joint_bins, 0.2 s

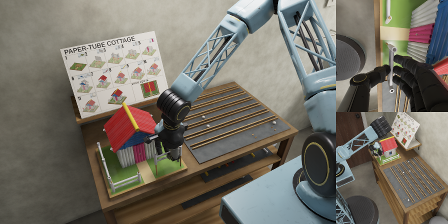R joints 27 57 64 134 -96 53 109, 535 191 138, 23 -1 -97, 97 -7 23, 3, tips 0 -15 176, 30 11 178, 0 12 178, -30 12 178. Torso joints 605. Base. Camera -77 489 870, 70 -35 -62, -47 -88 -3

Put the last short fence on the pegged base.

127 130 126 126 130 127 125 0 128 128 128 128 128 128 128 128 128 128 128 128 128 128 128 128
